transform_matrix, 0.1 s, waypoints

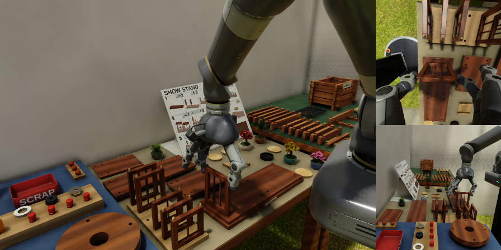R 415 75 138, -1 0 -100, 98 -22 -1, 86, tips 0 -58 176, 30 103 173, 0 51 178, -30 95 176. Base. Camera 61 625 524, 60 -72 -35, -78 -63 -3
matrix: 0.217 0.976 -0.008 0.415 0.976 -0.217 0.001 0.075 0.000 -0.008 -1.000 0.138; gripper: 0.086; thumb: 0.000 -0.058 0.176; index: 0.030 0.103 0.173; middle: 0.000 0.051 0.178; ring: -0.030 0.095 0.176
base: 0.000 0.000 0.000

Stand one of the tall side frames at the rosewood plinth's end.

matrix: 0.225 0.974 -0.006 0.415 0.974 -0.225 0.001 0.075 0.000 -0.006 -1.000 0.133; gripper: 0.071; thumb: 0.000 -0.043 0.175; index: 0.030 0.101 0.174; middle: 0.000 0.030 0.175; ring: -0.030 0.094 0.177
